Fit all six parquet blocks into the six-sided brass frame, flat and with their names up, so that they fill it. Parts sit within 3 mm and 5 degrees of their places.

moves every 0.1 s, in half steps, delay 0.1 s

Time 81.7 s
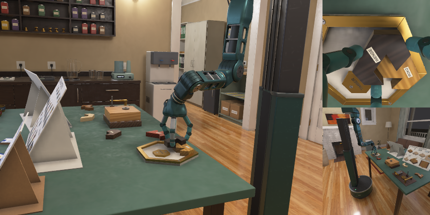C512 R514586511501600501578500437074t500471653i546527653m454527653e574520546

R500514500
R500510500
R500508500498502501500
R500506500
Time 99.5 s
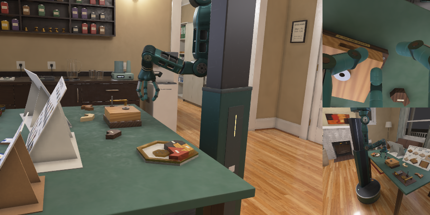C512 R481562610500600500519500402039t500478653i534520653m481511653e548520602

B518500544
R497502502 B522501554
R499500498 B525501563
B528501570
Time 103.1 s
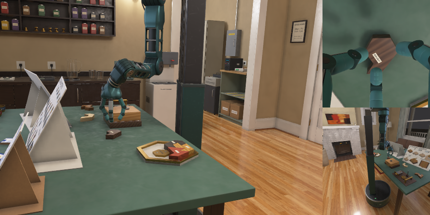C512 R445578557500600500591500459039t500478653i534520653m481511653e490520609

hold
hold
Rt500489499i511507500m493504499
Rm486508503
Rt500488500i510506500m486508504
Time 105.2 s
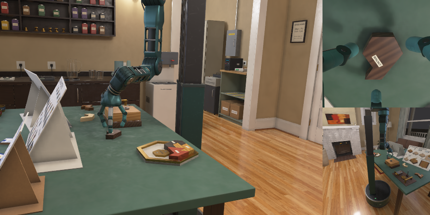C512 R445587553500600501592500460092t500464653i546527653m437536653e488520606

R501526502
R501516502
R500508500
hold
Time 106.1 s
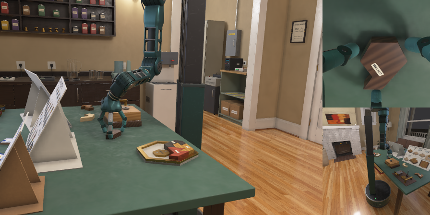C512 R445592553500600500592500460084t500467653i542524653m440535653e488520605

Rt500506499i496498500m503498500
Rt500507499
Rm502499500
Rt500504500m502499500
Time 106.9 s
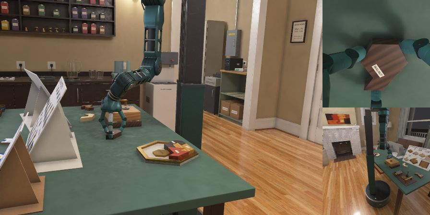C512 R445592553500600500592500460075t500475653i539523652m443533653e488520605

hold
Rt500504498i494497500m505497500
Rt500503499i494496500m506496500
Rt500502500m508496501
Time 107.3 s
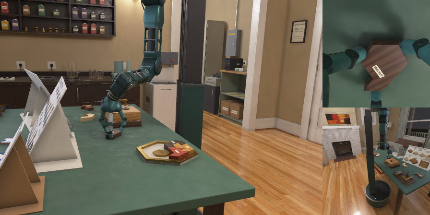C512 R445592553500600500592500460074t500475652i539523652m443533653e488520605

Rt500501501m509495501
Ri493496499
hold
hold
R500486500
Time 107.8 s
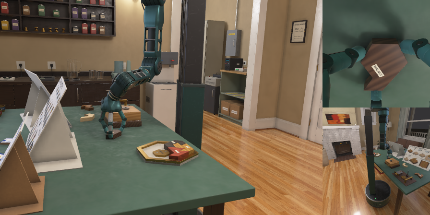C512 R445592553500600500592500460074t500474653i539522653m444533653e488520605

R500470500
R500454500
R502446496497502500500
R514448475488510497500
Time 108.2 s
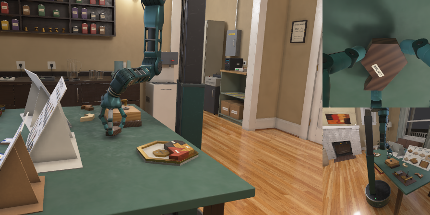C512 R445586553500600500592500460074t500474653i539522653m444532653e488520606

R528458450479522495500
R539472424471534491500
R548484410467542489500
R554486404463550487500
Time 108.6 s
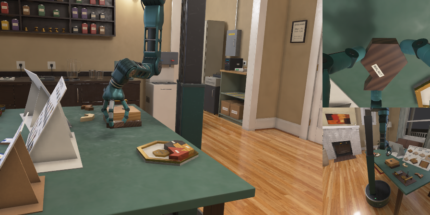C512 R451577541502599484583489445074t500474653i539522653m444532653e487520602

R558484406464554484500
R557480411465560483500
R556478417470562482500
R550478426473564483500
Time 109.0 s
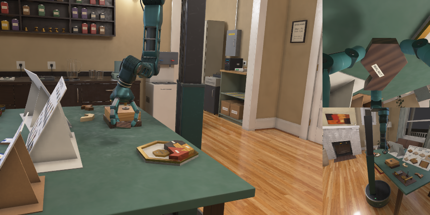C512 R461574524501592462559469425074t500474653i539522653m444532653e486520597

R546480434475564483500
R541484445477566482500
R535486452481566481500
R528490460483568480500
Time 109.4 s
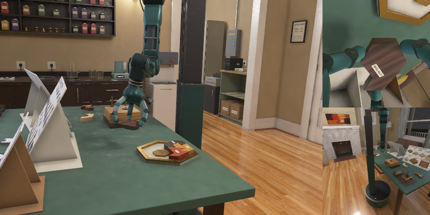C512 R471570510490585448517450415074t500474653i539522653m444532653e487519590

R524494468486568481500
R518498477487568479500
R516500481489568478500
R512504486490568480500
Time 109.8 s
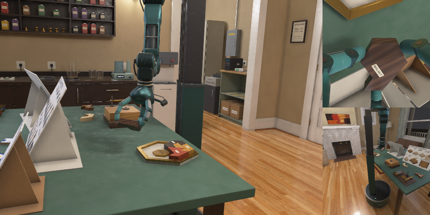C512 R476569502474582449464442427074t500474653i539522653m444532653e487518584

R511508492492568479500
R512512496495568476500
R512512499496566474500
R513514501497566472500
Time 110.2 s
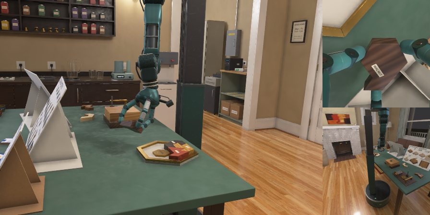C512 R478570501465584458430447452074t500474653i539522653m444532653e488517582

R515516504499566471500
R518516504502564472500
R519516506503564470500
R522516503504564468500
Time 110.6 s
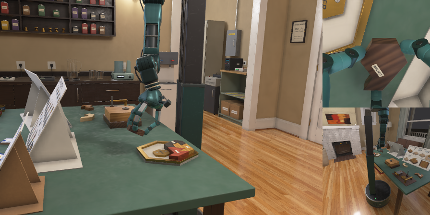C512 R482574502466591475408463491074t500474653i539522653m444532653e487517581

R525514504504564468500
R528512502505562466500
R530510500507560465500
R530510498507556465500
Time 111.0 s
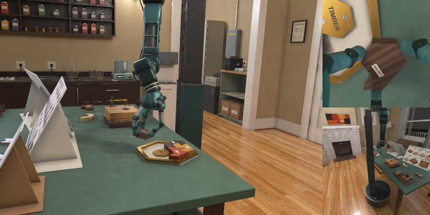C512 R487577503480597491407484533074t500474653i539522653m444532653e486516580

R528514497506548468500
R519526499505530479500
R510538500501514492500
R503536500500504497500
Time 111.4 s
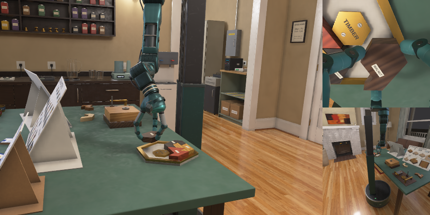C512 R493580502499600499422500562074t500474653i539522653m444532653e486516579

R500524500
R500510500
R500504500
hold
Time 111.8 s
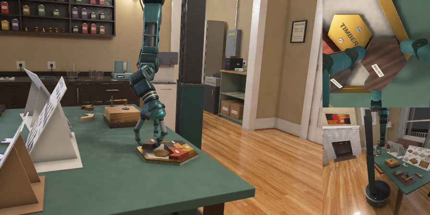C512 R493586502500600500423500564074t500474653i539522653m444532653e486516578

hold
R500502500498500501500
R500504500
R501506502
R500506500
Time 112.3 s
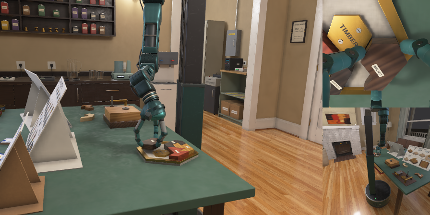C512 R493587502500600499423501563074t500474653i539522653m444532653e486516579

R500508500
R500510500
R500508500
R499506498
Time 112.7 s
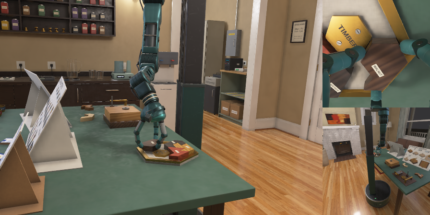C512 R493588502500600499423501563074t500474653i539522653m444532653e486516578

hold
hold
hold
Rt500494499i506503500m495503500
Rt500496498i508504500m494503499
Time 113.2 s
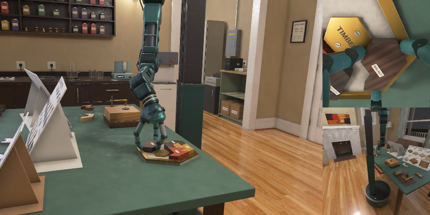C512 R493589502500600499423501563074t500474653i539522653m444532653e486516578

Rt500496498i508505500m493504499
Rt500496500i503501500
Rt500498501i499499500m499500500
Rt500500501
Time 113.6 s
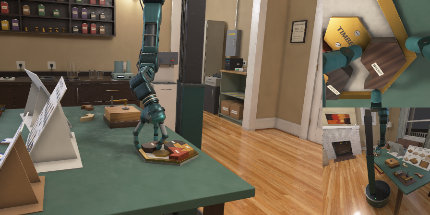C512 R493589502500600499423501563089t500467652i545526653m437536652e486516578

hold
Rt500501500m501499500
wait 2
R498484501
R498468501
R491452504498498504500
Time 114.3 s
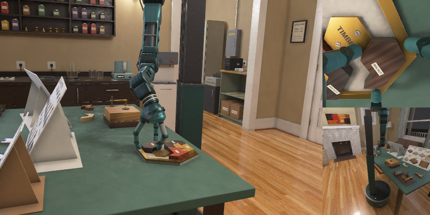C512 R493588502500600499423501563086t500468653i544526653m438536652e486516578

R477448509499494508500
R447464519497488517500
R420488526498484524500
R406504537498480528500
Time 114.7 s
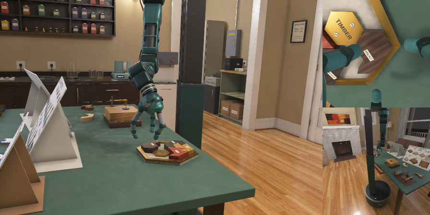C512 R488579504494600497420497560086t500468653i544526653m438536652e485517582

R401504540500476530500
R400502546500474530500
R404500548502474530500
R407498556504474529500
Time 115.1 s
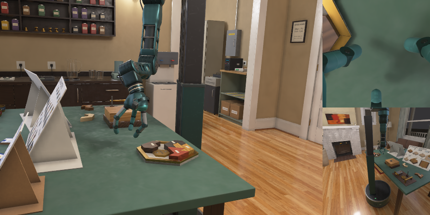C512 R467579512475597493414481547086t500468653i544526653m438536652e483518588

R411494558506474528500
R413494561508474529500
R417494563510472527500
R422492567513472525500
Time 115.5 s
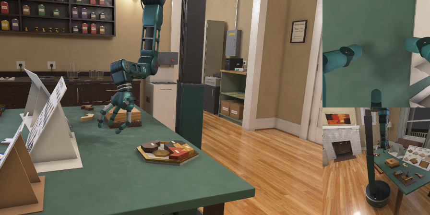C512 R448578523458590490412463529086t500468653i544526653m438536652e483520595

R428490570514470522500
R432490572517470520500
R436492574519470519500
R439492576521470515500
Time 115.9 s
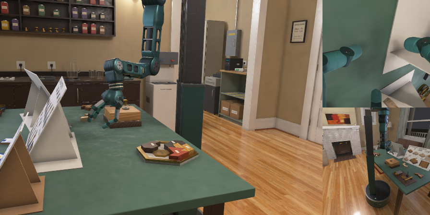C512 R431576539446583487416446503086t500468653i544526653m438536652e485520602

R442494577521470512500
R448494578521470509500
R452498580523470508500
R455500580525470504500
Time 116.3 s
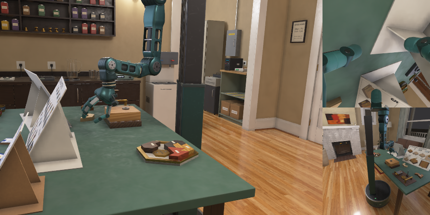C512 R421575553443581486421442481086t500468653i544526653m438536652e486520604

R459502580524470499500
R463502582524470495500
R466504582524470492500
R468508585525470489500
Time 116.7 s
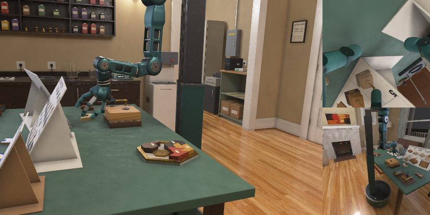C512 R412575570446583487428447455086t500468653i544526653m438536652e486520605

R471510586522472486500
R477510587521474482500
R481508586520474480500
R486508589519474479500
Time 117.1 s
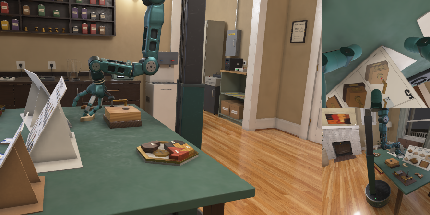C512 R407577588457590490435462434086t500468653i544526653m438536652e483520604

R490506591517474475500
R496504592517476473500
R499502590514478472500
R504500584512480472500
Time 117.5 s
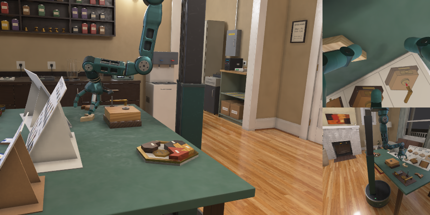C512 R406579609478597495445484418086t500468653i544526653m438536652e474519605

R508496576508484474500
R510496562507488480500
R510496547505490484500
R507496530503494488500
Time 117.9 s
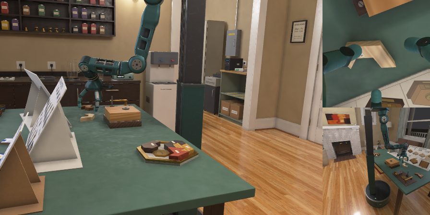C512 R408578623494600498452495412086t500468653i544526653m438536652e469518606

R506498518502496493500
R503500508502498496500
hold
hold
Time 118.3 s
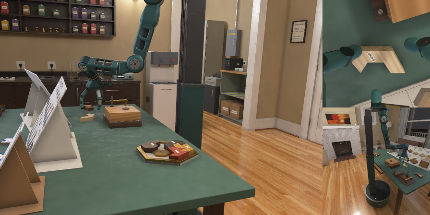C512 R410578627500600500455500410086t500468653i544526653m438536652e468518607

hold
Rt500502500i489494500m514492502
hold
Rt500502500i490494500m514492501
